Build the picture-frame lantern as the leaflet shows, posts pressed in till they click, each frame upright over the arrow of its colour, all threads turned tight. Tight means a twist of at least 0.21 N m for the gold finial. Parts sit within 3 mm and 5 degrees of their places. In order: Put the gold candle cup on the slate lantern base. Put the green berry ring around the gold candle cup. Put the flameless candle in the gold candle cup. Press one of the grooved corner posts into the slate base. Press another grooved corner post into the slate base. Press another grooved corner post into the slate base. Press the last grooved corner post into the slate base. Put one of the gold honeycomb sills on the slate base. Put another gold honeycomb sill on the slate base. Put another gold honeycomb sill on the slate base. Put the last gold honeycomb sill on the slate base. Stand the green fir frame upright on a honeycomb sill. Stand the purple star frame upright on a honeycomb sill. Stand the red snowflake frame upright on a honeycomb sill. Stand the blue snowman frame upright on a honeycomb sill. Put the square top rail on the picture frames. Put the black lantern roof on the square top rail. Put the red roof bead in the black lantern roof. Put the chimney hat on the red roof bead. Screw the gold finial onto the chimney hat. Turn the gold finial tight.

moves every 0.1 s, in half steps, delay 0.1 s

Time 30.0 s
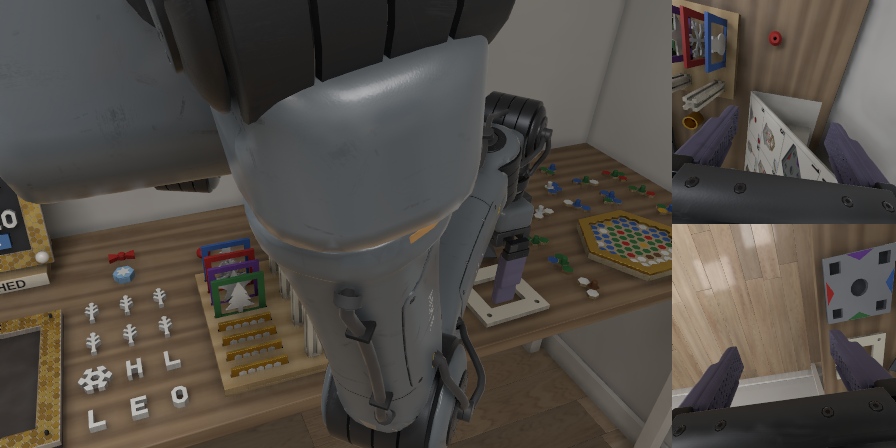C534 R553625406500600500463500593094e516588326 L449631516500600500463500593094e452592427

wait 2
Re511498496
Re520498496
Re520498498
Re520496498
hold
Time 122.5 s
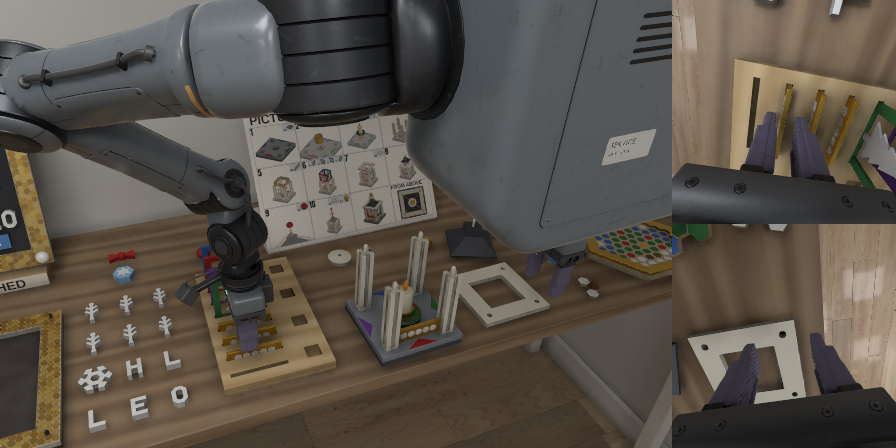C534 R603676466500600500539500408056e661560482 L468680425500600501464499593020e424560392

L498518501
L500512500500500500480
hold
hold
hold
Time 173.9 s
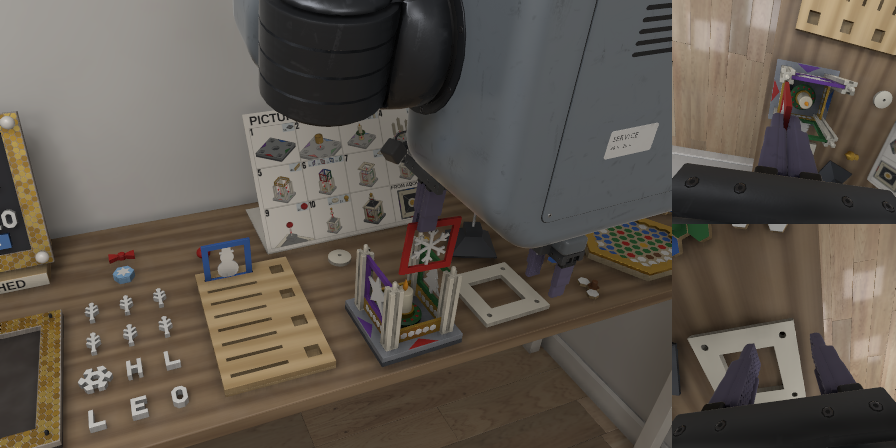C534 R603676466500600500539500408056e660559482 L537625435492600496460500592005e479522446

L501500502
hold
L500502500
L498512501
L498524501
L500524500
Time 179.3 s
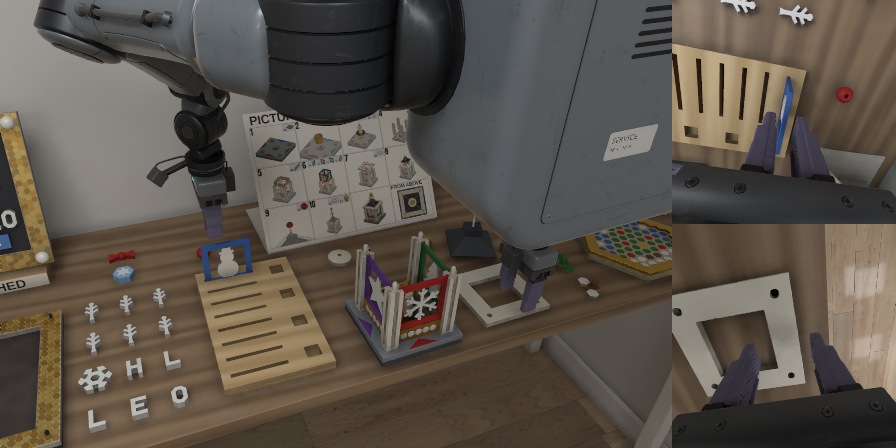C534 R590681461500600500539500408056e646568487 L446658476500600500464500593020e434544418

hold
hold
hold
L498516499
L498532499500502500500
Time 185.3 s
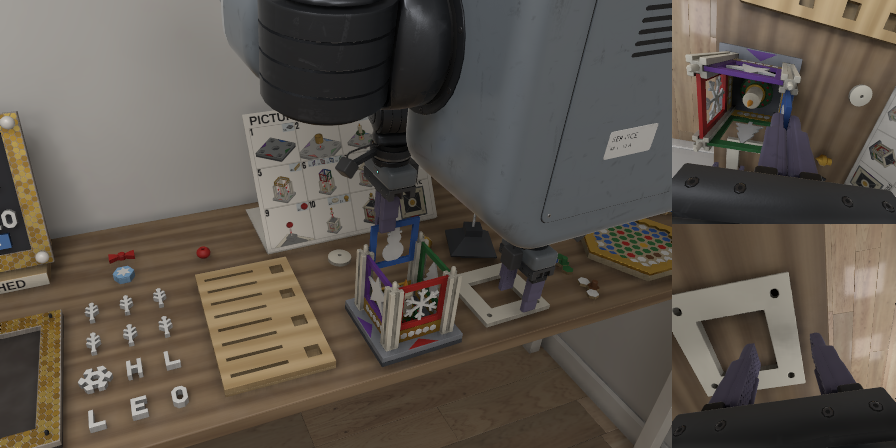C534 R590681461500600500539500408056e646568487 L525645460500600499460501592005e467533443

L500546500e507532502
L498528501
L499512498
L500502500
hold
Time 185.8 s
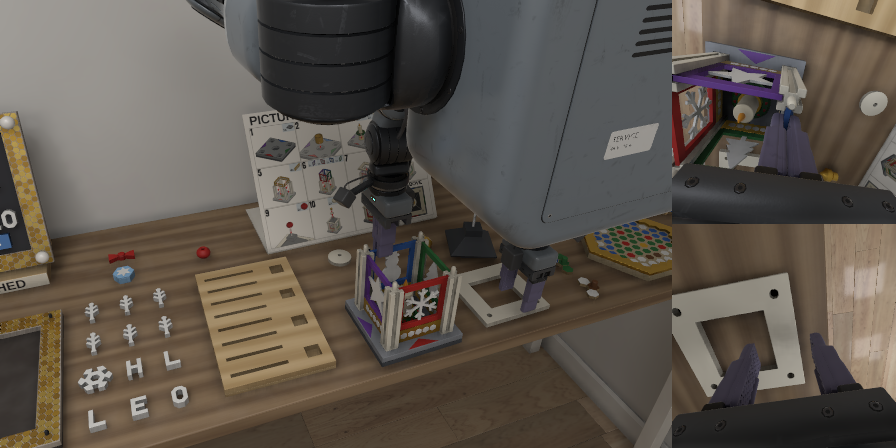C534 R590681461500600500539500408056e646567487 L525656460500600500460500592005e469540444

hold
R501514498
R503528495500502500500
R501532496
R502528499
R502518499
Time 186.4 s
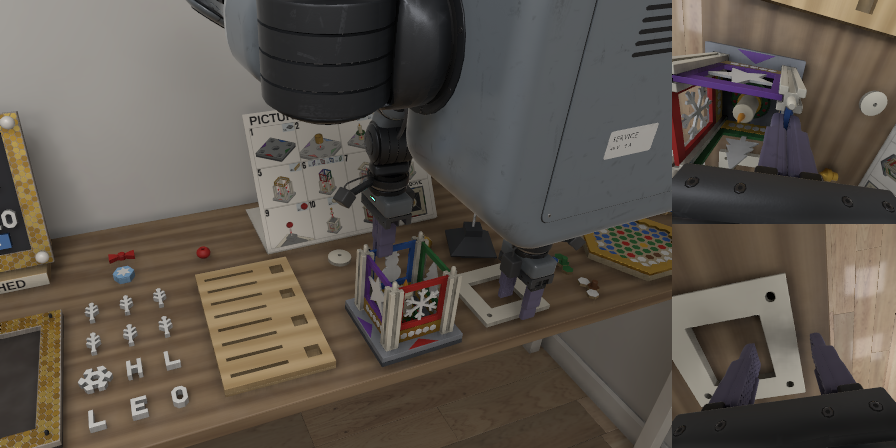C534 R590686460500600500539500408056e645570486 L525656460500600500460500592005e469540444

R499510498500500500464 L500502500500500500510
R500506500 L500502500500500500509
hold
hold
hold
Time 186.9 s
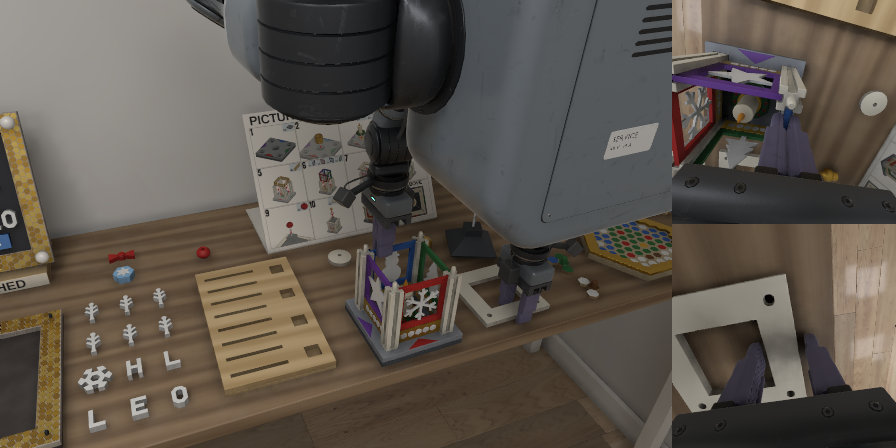C534 R590689460500600500539500408037e644572486 L525656460500600500460500592005e469540444

hold
R500498500 L500496500
R498488501 L500484500
R498472501 L498470499
R499446502500498500500 L486456494
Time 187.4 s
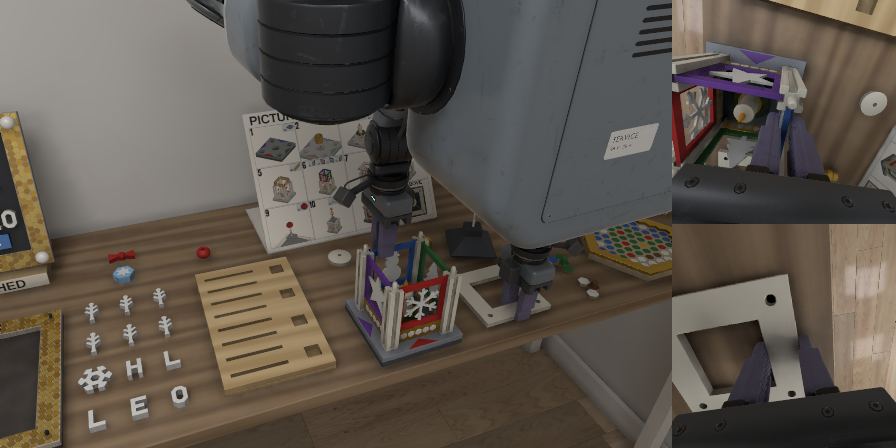C534 R590687460500600500539500408032e645571486 L525654460500600500460500592014e468538444

R496422499500494500500e510460514 L470450484
R487406498500490500500e500452521 L445466471
R479400498499484498500 L423490459e434478462
R472396496499476498500 L414502453e425490452
R467398494500470500500 L414504453e417512440
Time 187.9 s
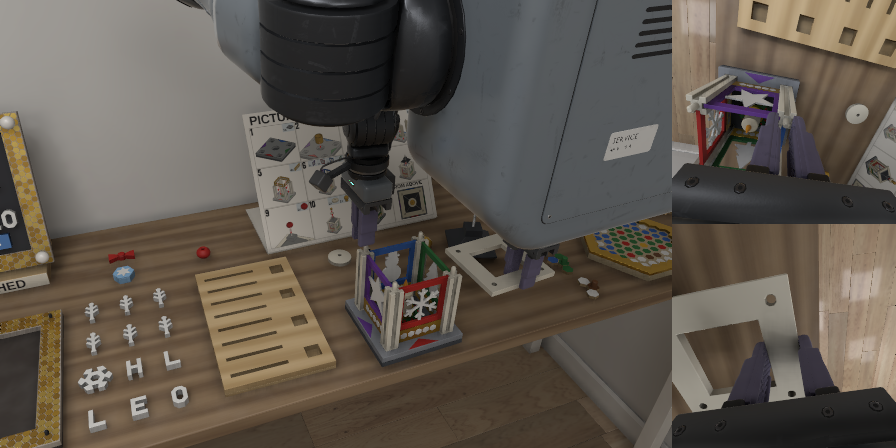C534 R586663459500600500548500412032e644558492 L511646452500600500460500592014e452531434

R456404493500460500500 L414504453e416514432
R443420490499450498500e417450536 L414504453e422514422
R428448489500440500500e395452534 L416504457e422514417
R423478486500432500500e390472523 L422504457e431518410
R420492485500428500500 L431502460e443518415
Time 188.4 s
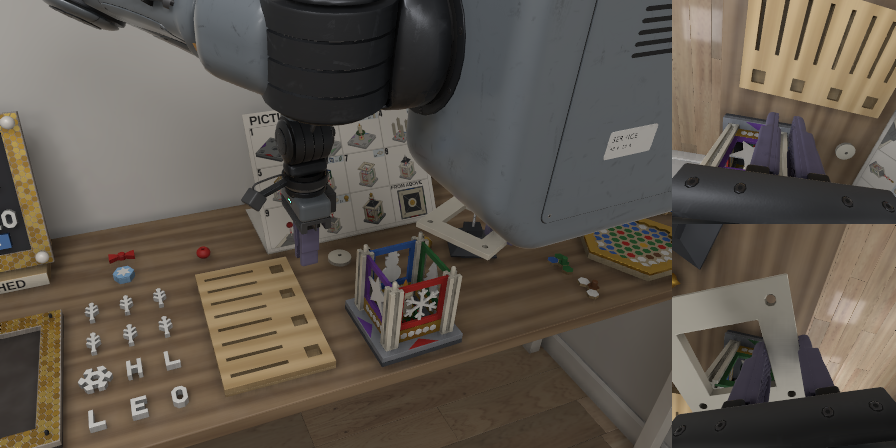C534 R571643457500600500583500444032e621546499 L487646440500600500460500592014e430536412

R418498485500430500500e395482505 L440504468e457512429
R419500487500432500500e395470499 L453502475e469512439
R422498491501432502500e408474493 L461502481e476516442
R431498488501438502500 L473502485
R438498490501446502500 L483500491
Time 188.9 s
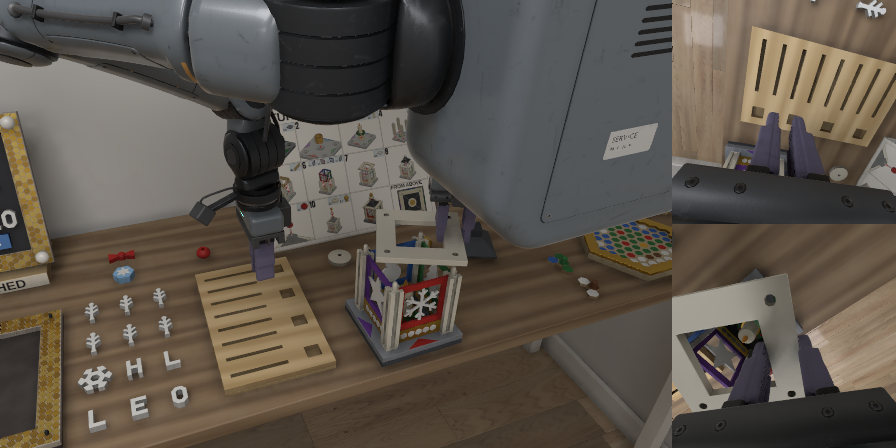C534 R549642453500600500600500508032e595541498 L473647432500600500460501592014e421539395

R450500492498458501500 L491500497
R463504495498468501500
R478510496501480502500
R489514499501490502500
R496510499500496500500
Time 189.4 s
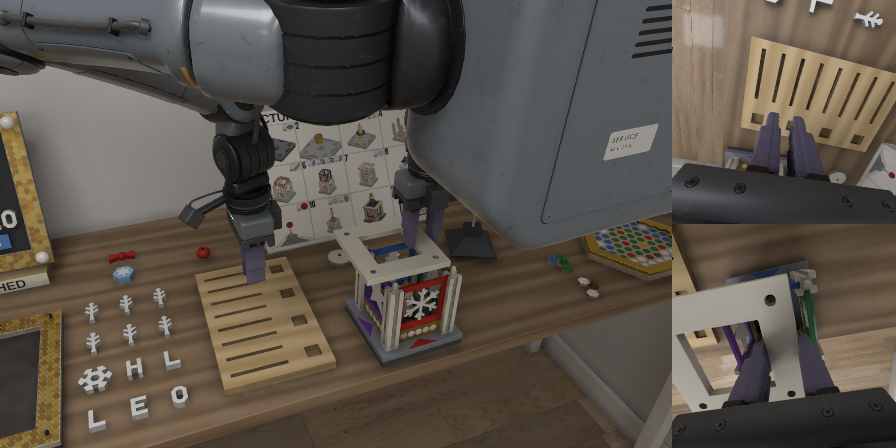C534 R539644451500600500592500539032e586542496 L471647431500600500460500592014e421539394

hold
hold
hold
R519500509
R539502517
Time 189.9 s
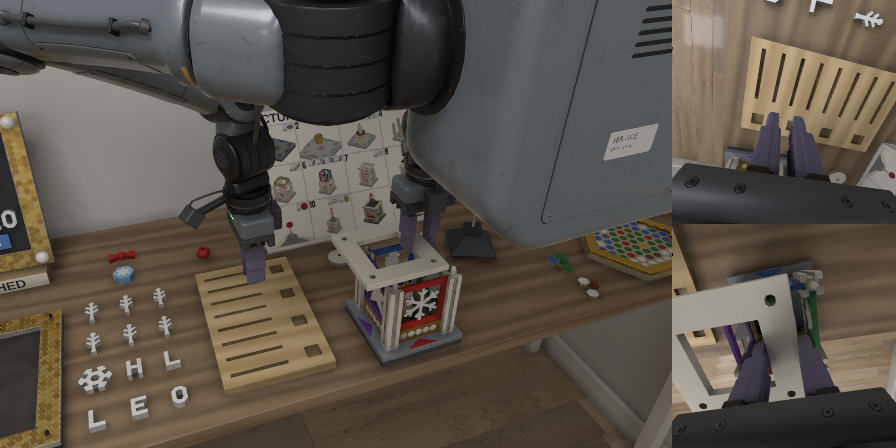C534 R539645451500600500592500540032e588542496 L471647431500600500460500592014e421539394

R546504521 L502500499
R539504517
R524506509
R507510504
R500512500
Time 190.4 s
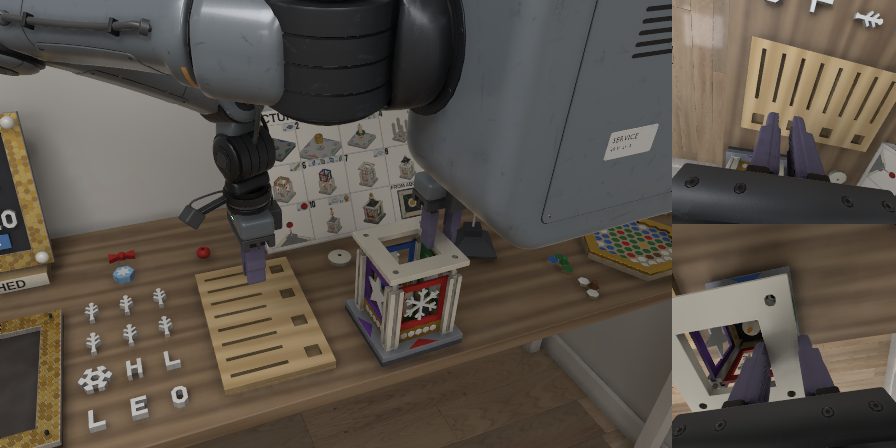C534 R548646455500600500592500540032e597543498 L472647431500600500460500592014e421539393

R500514500
R500514500
R500516500
R500516500
R500514500
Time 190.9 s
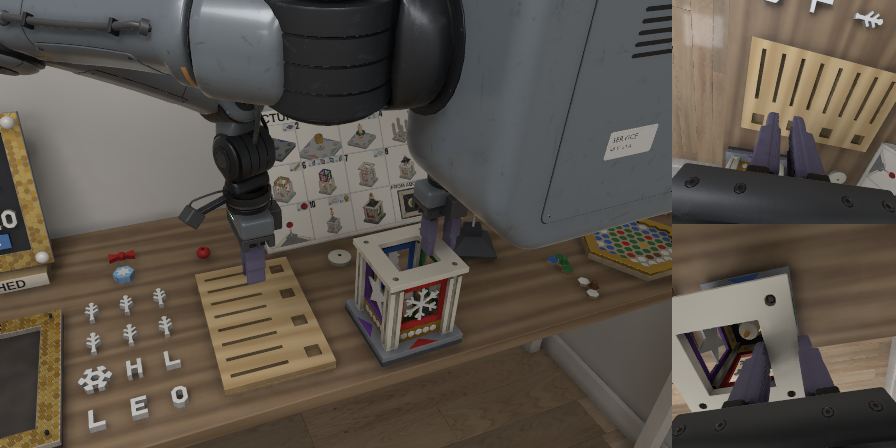C534 R548651455500600500592500539032e596546498 L471647431500600500460500592014e421539394

hold
hold
R500500500
hold
R500500500500500500514
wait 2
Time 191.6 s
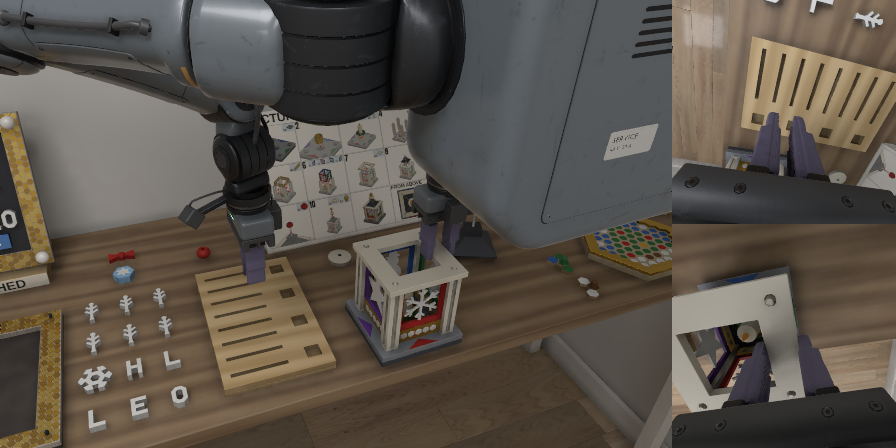C534 R548652456500600500592500540039e596547498 L472647431500600500460500592014e421539394

hold
R500498500 L502500501
R500488500e496484501 L517496507
R501474504500502500512 L533490513
R511462522500504500500 L536492514
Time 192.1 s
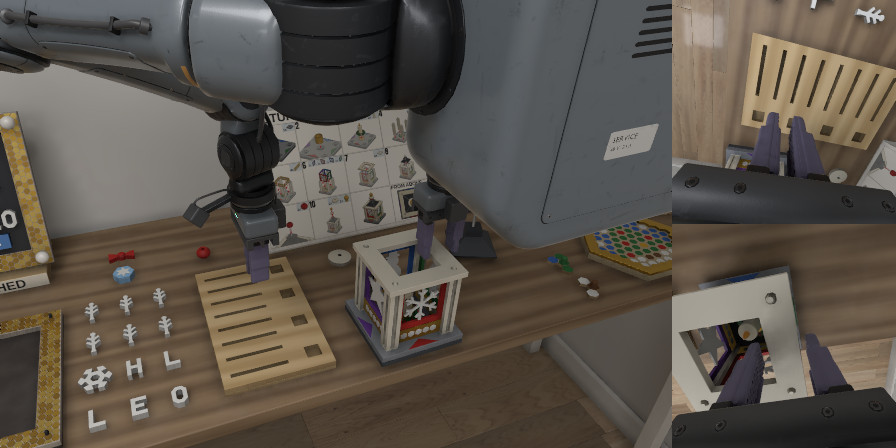C534 R548649456500600500592500539058e596544498 L475646432500600500460500592014e422539397

R522458539500508500500 L529498512
R536478564500514500500 L519506507
R545504586500518500500 L507510504
R550520594500520500500 L502508501
R550526594500520500500
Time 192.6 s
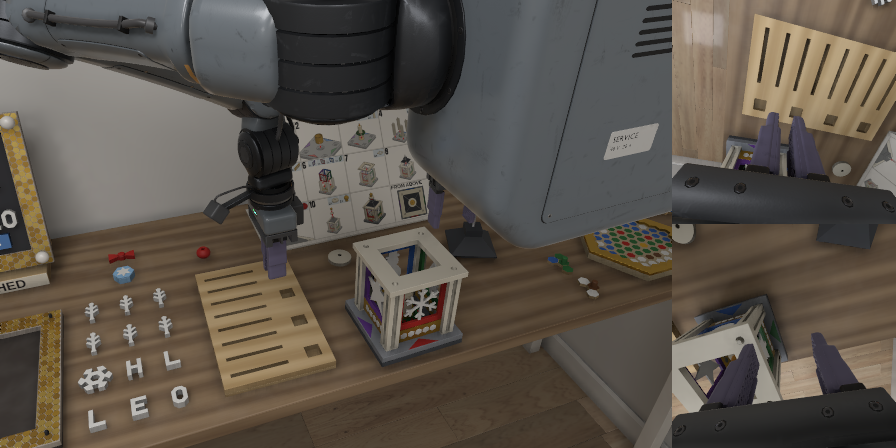C534 R558646475500600500597500526058e616539500 L480647434500600500460500592014e425541402

R549532592500518500500
R548536590500518500500e550506493
R546538588500518500500e542506493
R545536586500518500500e536508493
R542534575502516499500
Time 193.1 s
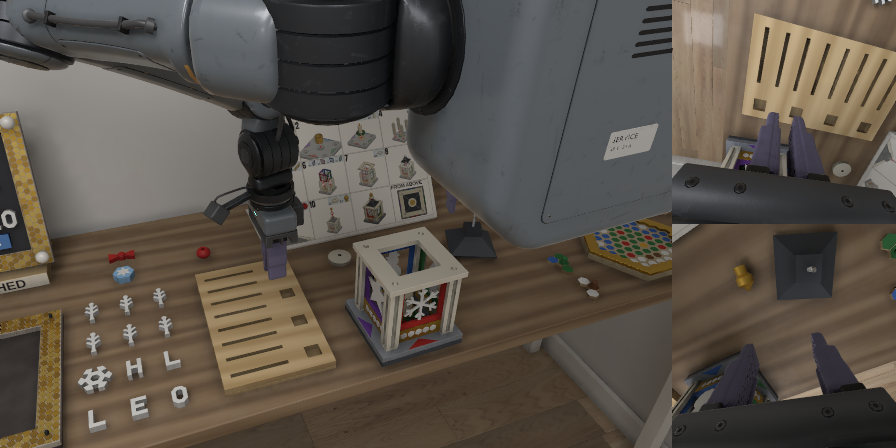C534 R571656500500600499600500508058e630541499 L479647434500600500460500592014e424541402

R535528567502514499500e521522494
R527524554500512500500e520530492
R523522541500510500500
R513522523
R505520511
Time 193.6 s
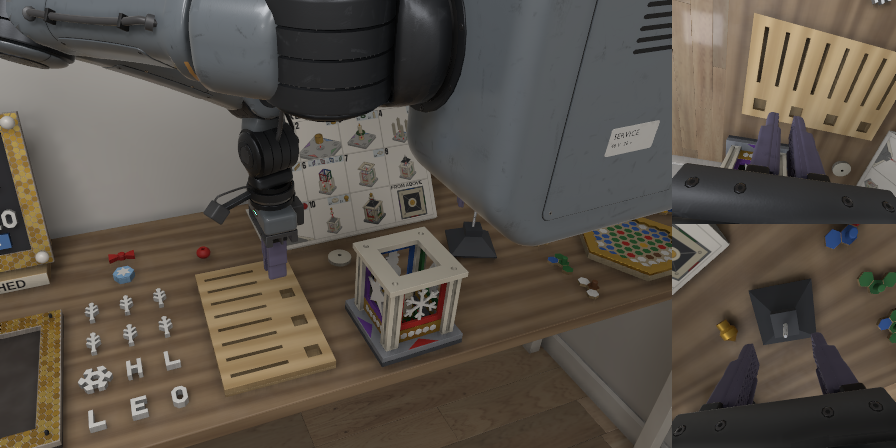C534 R578663513500600499600500499058e634547497 L480647434500600500460500592014e425540402

hold
R500504500
hold
hold
R498516501
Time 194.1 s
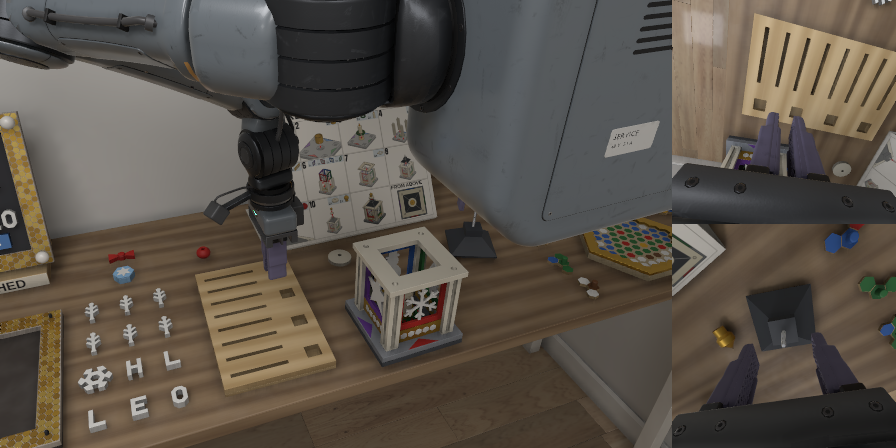C534 R579664514500600500600500499058e633547497 L479647434500600500460500592014e425540402

R498534501502502501500
R499544498
R502546499500500500500
R501540502
R498532501
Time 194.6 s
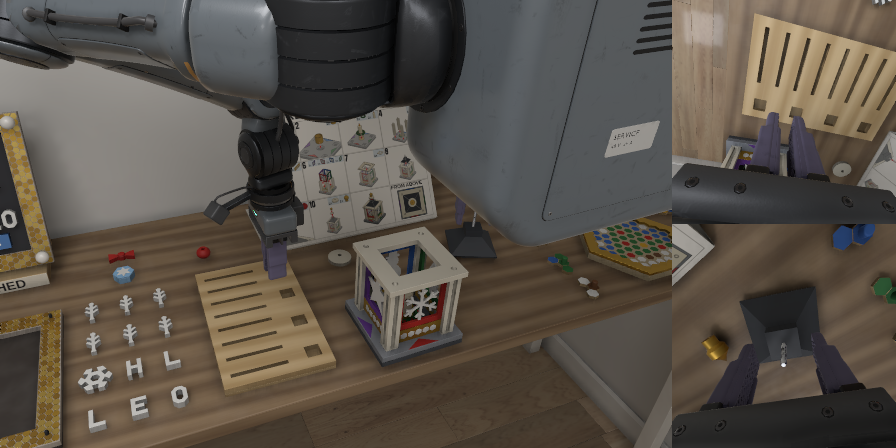C534 R578675514500600500600500498058e630554497 L479647434500600500460500592014e425540402

R500520500
R500512500
hold
hold
R500500500500500500467
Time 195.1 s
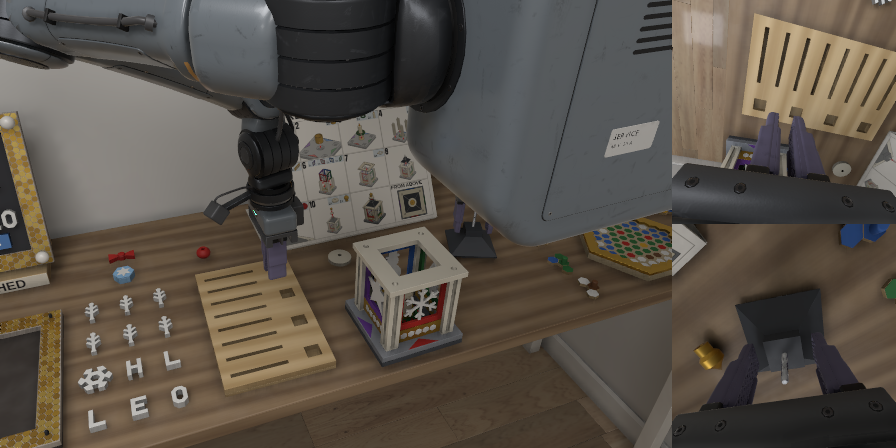C534 R578678514500600500600500498058e628556496 L479647434500600500460500592014e425540402

hold
hold
hold
hold
hold
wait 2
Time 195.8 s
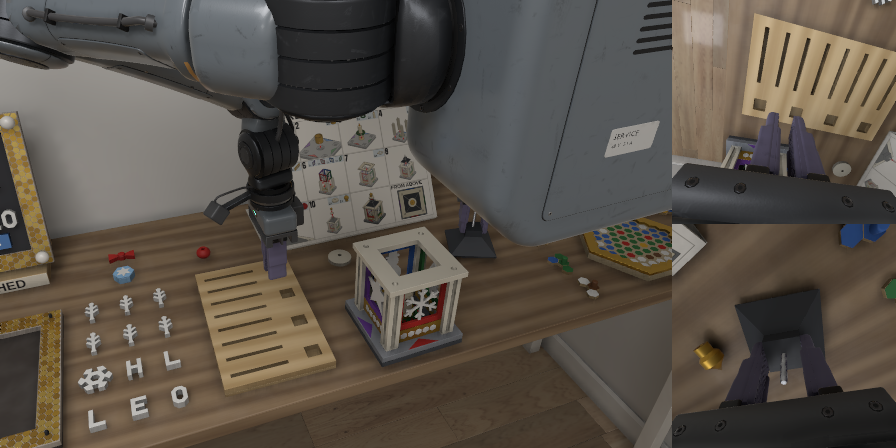C534 R578678514500600500600500498035e628556496 L479647434500600500460500592014e425540402

R500498500
R500488500
R499472498
R496446495
R492424488500498500500e519452507
R478418469500494500500
